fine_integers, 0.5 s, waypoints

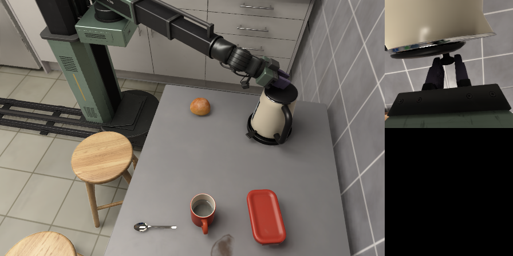R 844 -378 253, 89 8 -44, -9 100 0, 23. Camera 667 -1144 896, -12 61 -78, 98 19 -1
84441,-37758,25266,-919,20268,569,2306

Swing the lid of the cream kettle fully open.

84444,-38218,25948,-215,19884,1602,1716
